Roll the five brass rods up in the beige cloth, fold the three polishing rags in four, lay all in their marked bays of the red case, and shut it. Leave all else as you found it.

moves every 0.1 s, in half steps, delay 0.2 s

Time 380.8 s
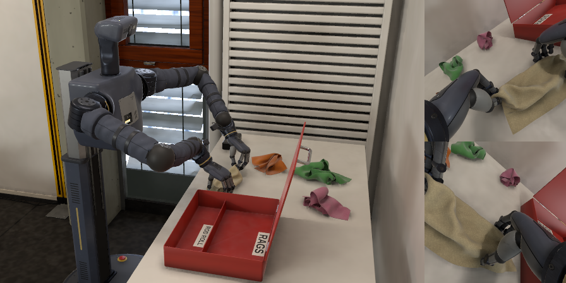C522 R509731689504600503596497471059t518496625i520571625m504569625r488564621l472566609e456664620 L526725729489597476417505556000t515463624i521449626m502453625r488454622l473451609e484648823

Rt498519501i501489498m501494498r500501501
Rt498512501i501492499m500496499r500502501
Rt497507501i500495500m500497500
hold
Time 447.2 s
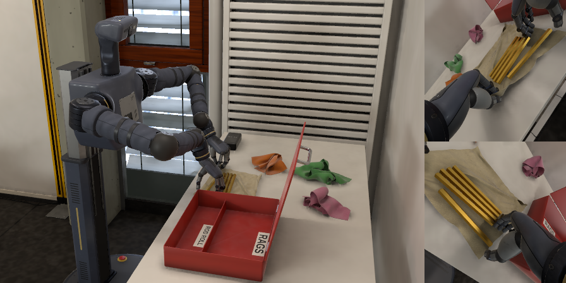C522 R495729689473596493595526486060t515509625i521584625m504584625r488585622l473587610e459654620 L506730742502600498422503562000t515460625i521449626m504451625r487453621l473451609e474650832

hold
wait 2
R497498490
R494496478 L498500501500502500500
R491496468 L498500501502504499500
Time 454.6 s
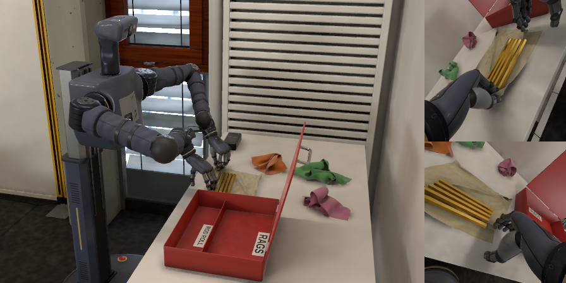C522 R490725690497600499593502462066t515506625i521587625m504587625r488588622l473590609e459657622 L506730742502600499431502572000t515460625i521449626m504451625r487453621l473451609e474648832

R504512495
R503508498
R502504499
hold
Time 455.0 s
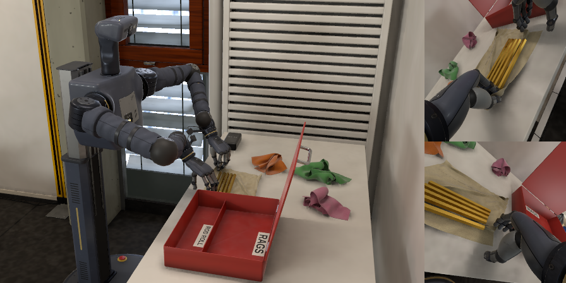C522 R492728689502600499591498458066t515506625i521587625m504587625r488588622l473590609e459659622 L506730742502600499431502572000t515460625i521449626m504451625r487453621l473451609e474648832

hold
R500496507t500503500i500496500m500496500r500496500l500494501 L498500501498504504500
R501494513t500504500i500495500m500495500l500493501 L498500501493508508500
R503492521499500498500m500495500r500496500l500494500 L501498502489510513500
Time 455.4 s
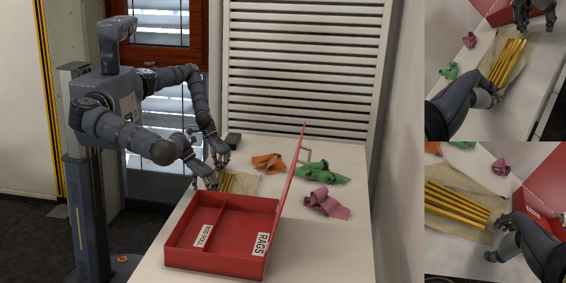C522 R492728689502600499591498458066t515506625i521587625m504587625r488588622l473590609e459660622 L506730742501600498431502573000t515460625i521449626m504451625r487453621l473451609e474648832

R504490528499498498500t500504500i500495500m500495500r500495500l500496500 L504498502488512516500
R504490532t500504500i500495500m500495500r500495500l500497500 L501498502487514517500
R504492532501498497500t500504500i500495500m500495500r500495500l500496500 L501498502486514515500
R506496531t500504500i500495500m500495500r500495500l500496500 L501498502489512513500
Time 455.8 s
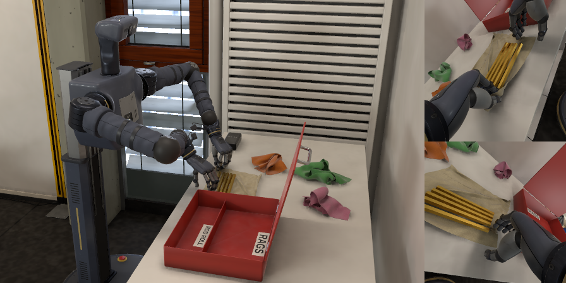C522 R493727694503600499591497459055t515511625i521581625m504581625r488582622l473582609e461659626 L506730742491599491438501578000t515460625i521449626m504451625r487453621l473451609e473646833

R506500531499498498500t500504500i500495500m500495500r500495500l500496500 L501496502493508511500
R504502532t500504500i500495500m500495500r500494500l500496500 L501496502494506510500
R505500529t500504500i500495500m500495500r500494499l500496500 L501498502495506507500
R506500531t500505500i500495500m500495500r500494499l500496500 L498498501495508507500
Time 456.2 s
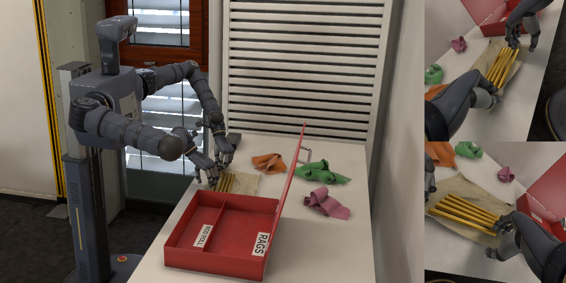C522 R494726701504600499592495460044t515516625i521575626m504575625r488576622l473577609e463660632 L506729742481597484443502582000t515459625i521449626m504451625r487453621l473451609e473644833

R506502531499498498500t500505500i500494500m500495500r500494500l500496500e505512529 L498498501494508510500
R506502531t500505500i500494500m500495500l500496500e500526523 L499498503495506507500
R506502531t500505500i500494500m500495500r500496500l500496500e495536524 L499498503496504505500
R506506531t500505500i500494500m500495500r500495500l500495500e492540523 L498498501498502504500
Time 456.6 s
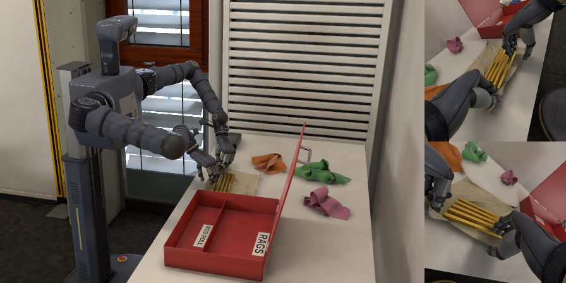C522 R496726707505600498592495461033t515521625i521568626m504569625r488568622l473572609e465661639 L506729743474595482448502585000t515459625i521448626m504451625r487453621l473451609e474644832

R507508528t500506500i500494500m500495500r500495500l500495500e491540524
R504508523t500506500i500494500m500495500r500495500l500495500e492532518
R502506515t500506500i500494500m500495500r500495500l500495500e494522513
R502504508t500505500m500495500r500495500l500495500e497512506
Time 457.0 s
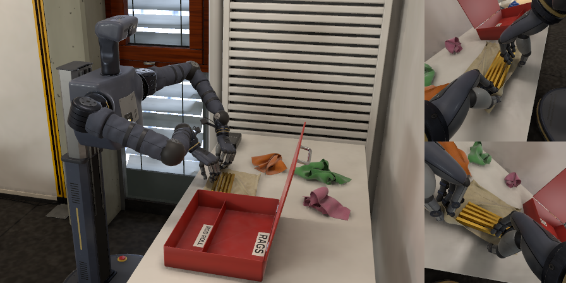C522 R497728714505600498592495461020t515527625i521561626m504563625r488563622l473567609e463670644 L506729743472594481449502586000t515459625i521448626m504451625r487453621l473451609e474645832

Rt500506500m500496500r500496500l500495500e498504501
Rt500506500r500497500l500496500
Rt500502499i500498499r500496500l500495500
Rt501515495i499490497m500495498r500492500l500491500
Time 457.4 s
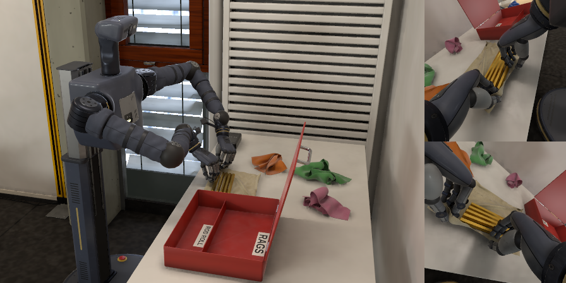C522 R498729715505600498592495461008t515534625i521556626m504557626r488557622l473560609e463673646 L506729743472594481449502586000t515459625i521448626m504451625r487453621l473451609e474645832

Rt500502500i501500500m500499500r500501500l500499500
Ri500502501r500502500l500502500
Rm500502501 L497500502
L491500505
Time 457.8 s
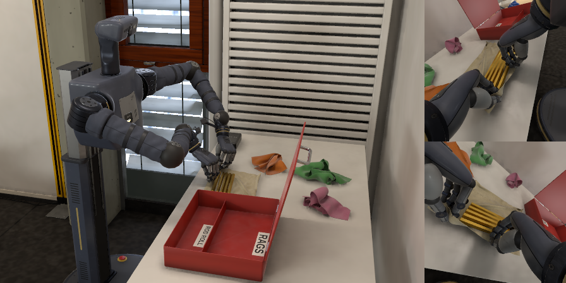C522 R498729715505600498592495461000t515540623i521553625m504554625r488553622l472555610e463673646 L506729743472594481449502586000t515459625i521448626m504451625r487453621l473451609e474645832

L485502506
R498498501 L482504505
L485502506
L487502505
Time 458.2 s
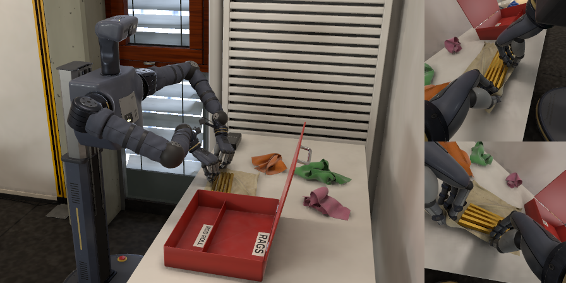C522 R498729715505600498592495461003t515538625i521555626m504556625r488556622l472558610e463673646 L504729743472594481449502586000t515459625i521448626m504450625r487453621l473451609e473645833

hold
hold
hold
hold
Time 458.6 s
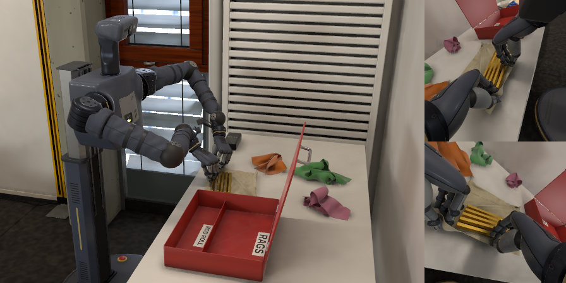C522 R498728715505600498592495461003t515538625i521555626m504556625r488556622l472558610e463673646 L502730744472594481449502586000t515459625i521448626m504450625r487453621l473451609e471645834

hold
hold
R497500499499500498500t500502500i500497500m500498500r500498500l500497500e497508499
R497500499500500496500t500506500i500494500m500495500r500494500l500494500e493516500
R497500499499500494500m500495500l500494500e493516500
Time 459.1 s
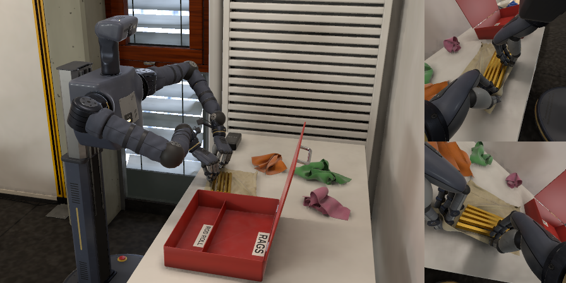C522 R498728715505600498592494461003t515538625i521555626m504556625r488556622l472558610e463673646 L502730744472594481449502586000t515459625i521448626m504450625r487453621l473451609e472645834

R496500498496500493500t500506500i500493499m500494500r500494499l500494499e494514501
R497500499497500495500t500506499m500495499r500496499l500496499e495510503
R498500501498500497500t500505498m500499499
R497504499t501511496i499493497m500498498
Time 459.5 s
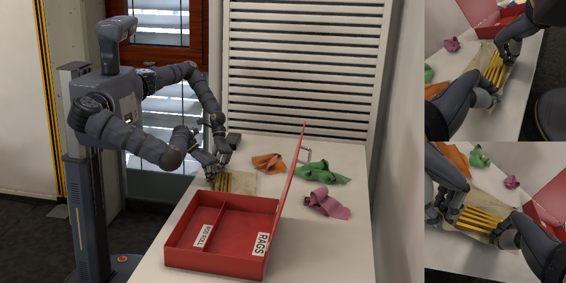C522 R497728715510599496592490461000t515541626i521551626m504550626r488549622l472551609e461676646 L502730744472594481449502586000t515459625i521448626m504450625r487453621l473451609e471645834

R499508498t502514495i499492497m500498498
R500510500e495512499
R500512500e491520500
R500510500t502513496e490520499
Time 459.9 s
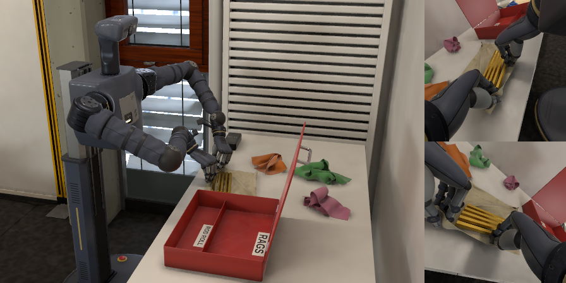C522 R497730715511599496591489461000t514541625i521549625m504549625r488547621l472549609e461677647 L502730744472594481449502586000t515459625i521448626m504450625r487453621l473451609e472645834

R500508500e490518499
hold
hold
hold
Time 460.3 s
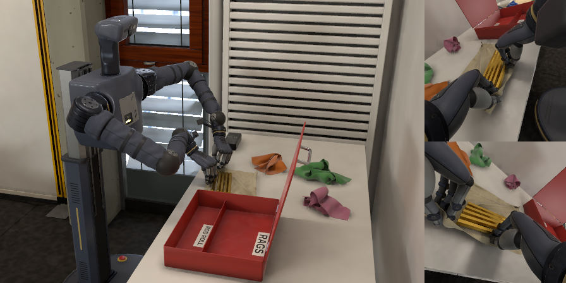C522 R497732715511599496591489461000t513542625i521549625m504549625r488547621l472549609e459681647 L502730744472594481449502586000t515459625i521448626m504450625r487453621l473451609e471645834

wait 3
R500504500t503517494i499492497m501496499
Rt505530486i498485493m501493497
Rt507542475i497477488m501489494
R502504499t507542474
Rt507540475i496476487
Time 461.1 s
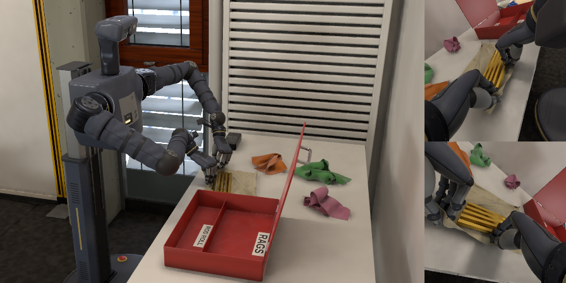C522 R497732715511599496591489461000t514543625i521549625m504549625r488547621l472549609e459681647 L502730744472594481449502586000t515459625i521448626m504450625r487453621l473451609e471645834

R500504500
hold
hold
Ri498491497m498497498r501508500l499507500
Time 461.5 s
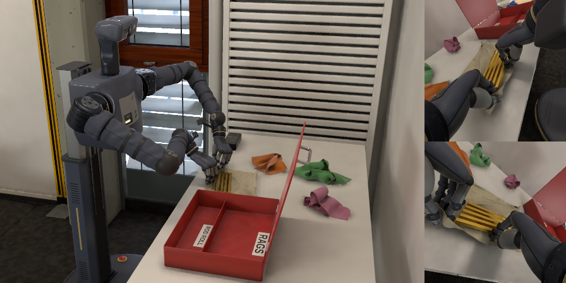C522 R497732715511599496591488461000t515546624i522550626m508549625r488547621l472549609e459681647 L502730744472594481449502586000t515459625i521448626m504450625r487453621l473451609e471645834

Ri498508502m503509500l498509501
Ri498508502m502509500r501508500l496515503
Ri498508501m504508499r501509500l497516502
R503502498500500500500t505531478i498508501m503508499r500510500l498516501
Ri498508501m504508499r500511501l500517499 L501500502
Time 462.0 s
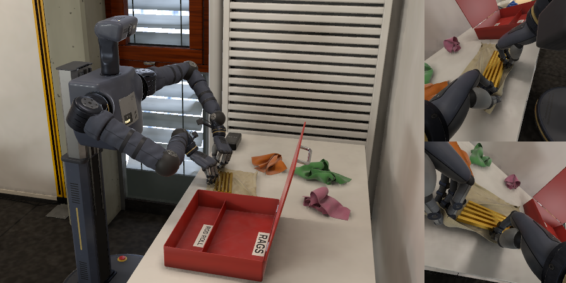C522 R497732715511599496591488461000t516554621i522560628m509558626r488555621l470559610e459681647 L502730744472594481449502586000t515459625i521448626m504450625r487453621l473451609e471645834

Ri498508501m504510500r499512501l501516499
Ri498508500m504513501r499513501l503512498
Ri498508500m498514501r499513500l504507499
Ri498508500m495512501r499513500l503503499
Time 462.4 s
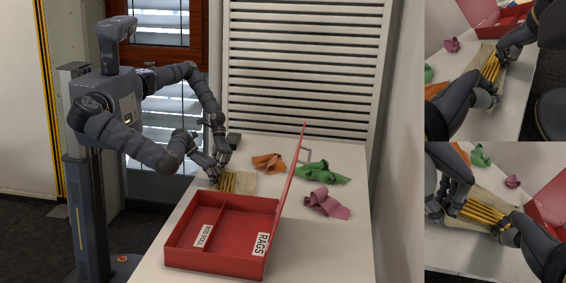C522 R497732715511599496592488462000t516564616i522571629m512570625r489567622l468580611e459681647 L502730744472594481449502586000t515459625i521448626m504450626r487453621l473451609e471645834

Ri498508500m495508500
Ri497508499m494505499
Ri496508498m493504498
Ri495508499m497501500
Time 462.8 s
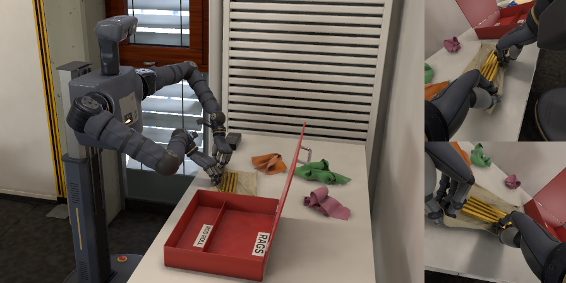C522 R497732715511599496592488462000t515572611i522580629m508583626r487583622l472587609e459681647 L502730744472594481449502586000t515459625i521448626m504450626r487453621l473451609e471645834

Ri494508498m500499500
Ri495508498
Ri498508498m502499500
Ri499507498
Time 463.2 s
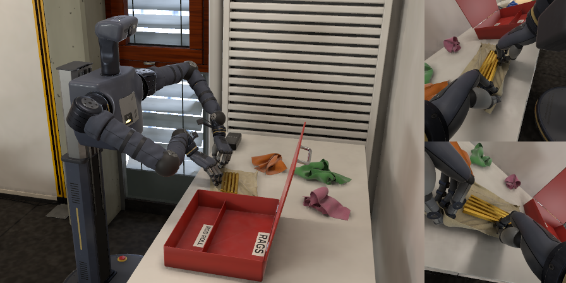C522 R497732715511599496592488461000t515575609i519587629m503585625r487584622l472587609e459681647 L502730744472594481449502586000t515459625i521448626m504450626r487453621l473451609e471645834

hold
Ri499504499
hold
hold
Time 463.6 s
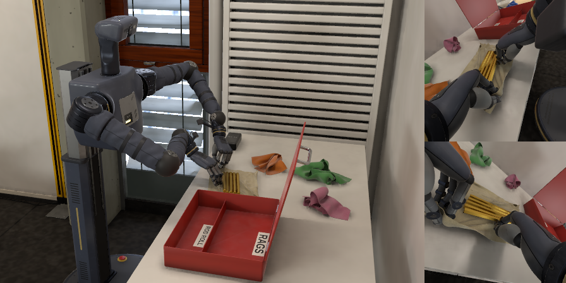C522 R497732715511599496591489461000t521577607i518593627m505585625r487584622l472587609e458681647 L502730744472594481449502586000t515459625i521448626m504450626r487453621l473451609e471645834

hold
hold
hold
R500496500
R498492501
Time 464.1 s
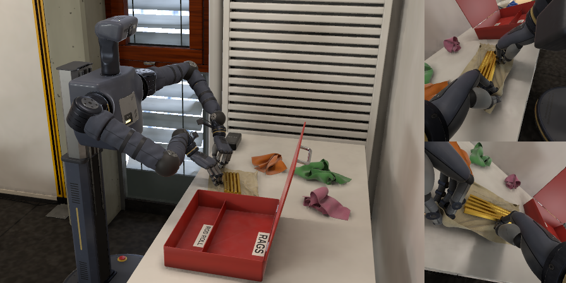C522 R497732715511599496591489461000t522578606i518595627m505585625r487584622l472587609e458681647 L502730744472594481449502586000t515459625i521448626m504450626r487453621l473451609e471645834

R498492501
R500492500
Ri499503499
Ri499503499
